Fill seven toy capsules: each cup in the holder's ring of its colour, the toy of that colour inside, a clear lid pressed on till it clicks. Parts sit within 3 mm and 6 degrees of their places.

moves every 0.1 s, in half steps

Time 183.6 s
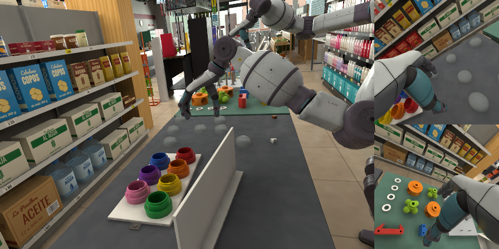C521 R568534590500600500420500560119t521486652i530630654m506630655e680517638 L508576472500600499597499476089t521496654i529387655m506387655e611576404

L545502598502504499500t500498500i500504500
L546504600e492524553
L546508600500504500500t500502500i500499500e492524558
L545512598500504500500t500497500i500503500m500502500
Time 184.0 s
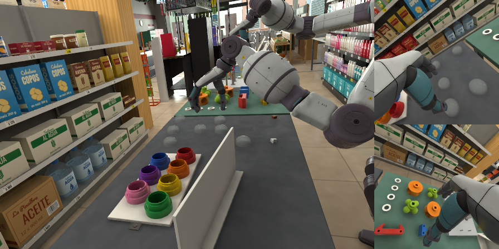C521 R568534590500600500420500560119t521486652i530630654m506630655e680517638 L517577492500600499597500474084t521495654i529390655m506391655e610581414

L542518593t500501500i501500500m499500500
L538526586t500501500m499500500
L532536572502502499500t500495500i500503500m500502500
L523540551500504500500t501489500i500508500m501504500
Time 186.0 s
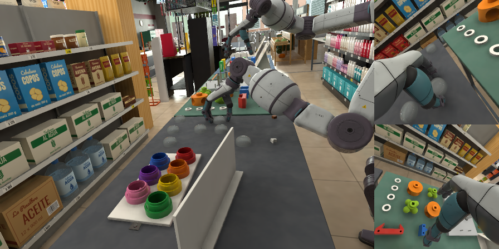C521 R568534590500600500420500560119t521486652i530630654m506630655e680517638 L527598513500600500596500472054t521480653i530405655m506407655e618591424

L500500500t500498500m500501500
L500494500t500493499i500506499m500503499
L499486498t501488498i500509498m500505498
L497470490t501490499i500507499m500504499
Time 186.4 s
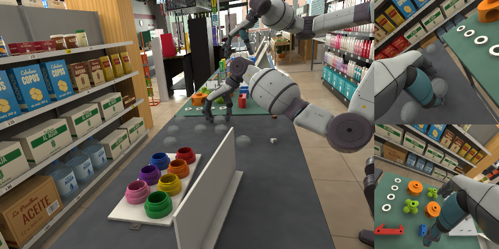C521 R568534590500600500420500560119t521486652i530630654m506630655e680517638 L527597513500600500596499472049t521477653i530408655m506409654e617591424

L491458480t501492499
L479450456t500495499i500504499
L469452435t500497500i500503500
L460456415t500498500i500502500m500501500
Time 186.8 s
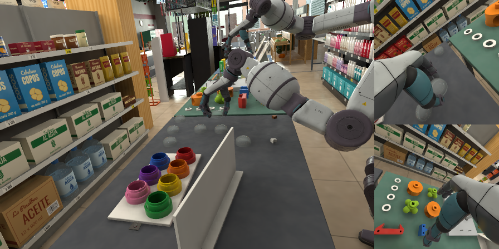C521 R568534590500600500420500560119t521486652i530630654m506630655e680517638 L524588505500600500596500472048t521477653i530408654m506410654e614587420

L457464405t500498500i500501500
L455470402t500499500m500500501
L454474400i500501500
L454478400i500501500
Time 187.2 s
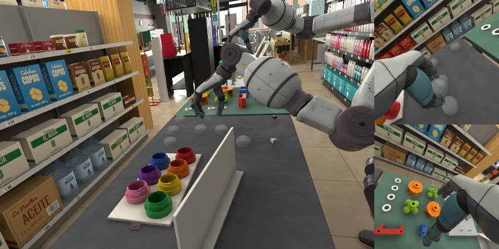C521 R568534590500600500420500560119t521486652i530630654m506630655e680517638 L515582486501600500596499472049t521478653i530408655m506409655e613581409

L454480400t501499500
L454482400
L453484398i500501500
L453488398t500499500
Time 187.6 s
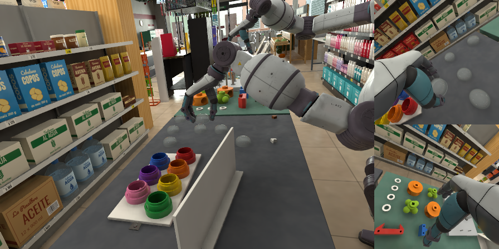C521 R568534590500600500420500560119t521486652i530630654m506630655e680517638 L505578465501600500596499472050t522479653i530408655m506409655e613575400

L453490398
L454494400
L454496400
L456504403
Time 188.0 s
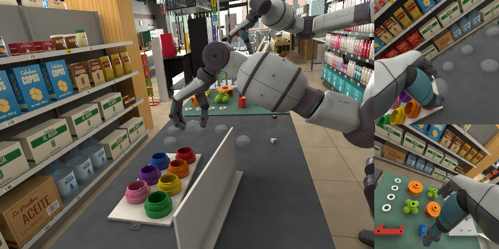C521 R568534590500600500420500560119t521486652i530630654m506630655e680517638 L495577445501600500596499472050t522479653i530407655m506409655e613569393

L461512412
L469522430
L476528447
L486530471
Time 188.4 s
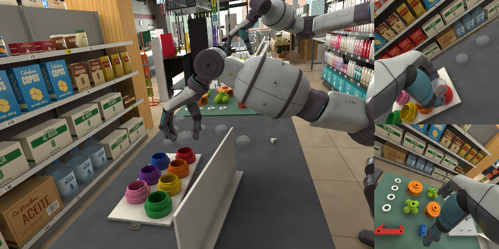C521 R568534590500600500420500560119t521486652i530630654m506630655e680517638 L488580430501600500596499472050t522479653i530407655m506409655e613567390

L493524488
L499514498
hold
L500500500
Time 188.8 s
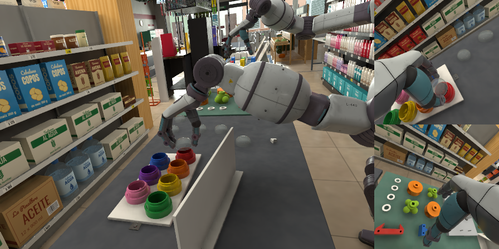C521 R568534590500600500420500560119t521486652i530630654m506630655e680517638 L487584428501600500596499472050t522479653i530407655m506409655e614567390

hold
hold
L500512500
L502522499
L502526499
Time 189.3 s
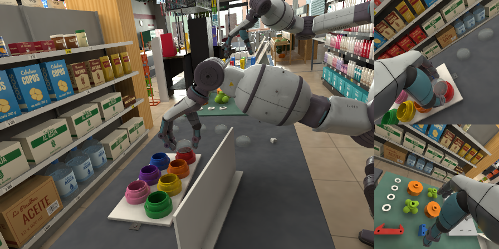C521 R568534590500600500420500560119t521486652i530630654m506630655e680517638 L488586428501600500596499472050t522479653i530407655m506409655e614568390

L502518499
L500512500
hold
hold
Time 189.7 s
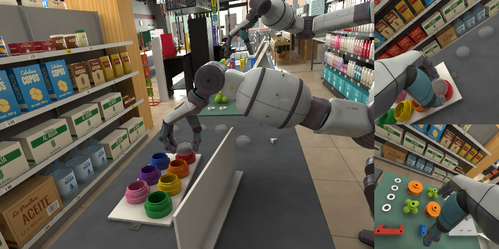C521 R568534590500600500420500560119t521486652i530630654m506630655e680517638 L488588428501600500596499472050t522479653i530407655m506409655e615569390

hold
L500504500500502500500t500492499i500504499m500502499
L501510502t500482497i500511498m500505498
L503514501t501472494i500517496m500508497
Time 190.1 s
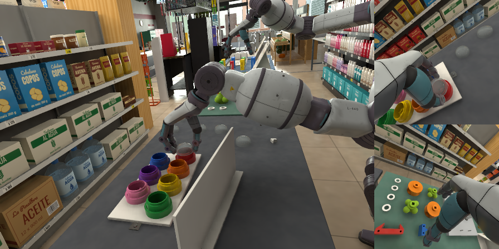C521 R568534590500600500420500560119t521486652i530630654m506630655e680517638 L488589428500600500596500471048t521477653i530408654m506410654e615569390

L500518500t502470493i499519496m500509497
L500518500500500500500t503470493i499520496m500510498
L500514500
L500500500m501510498
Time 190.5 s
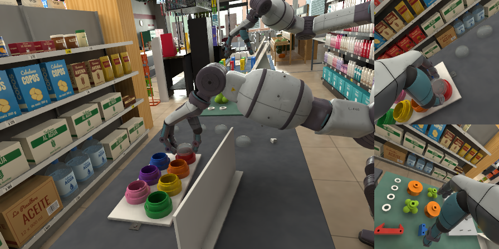C521 R569534590500600500420500560119t521486652i530630654m506630655e680517638 L488589428500600500596500471046t521476653i530409655m505410654e616570390

L499486498
L498486501
L500488500
hold
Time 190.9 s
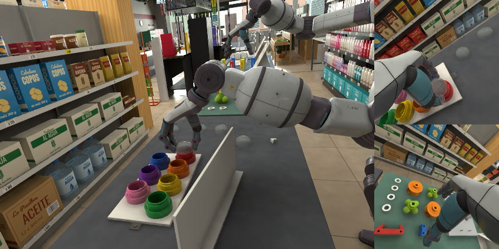C521 R568534590500600500420500560119t521486652i530630654m506630655e680517638 L488587428500600500596500471046t521476653i530409655m506410654e615569390

hold
hold
hold
L498504501t502485498i500510499m500505499
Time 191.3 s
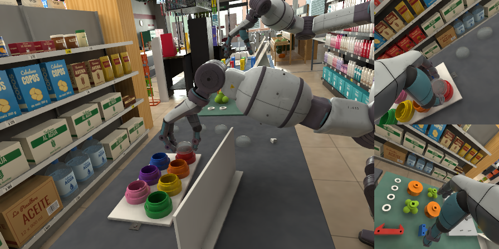C521 R568534590500600500420500560119t521486652i530630654m506630655e680517638 L488587428500600500596500471047t521476653i530409655m506410654e615569390

L500508500t501500500i500501500m500501500
L500508500t500501500i500499500m500499500
hold
L500500500t499500500i500499500m500499500
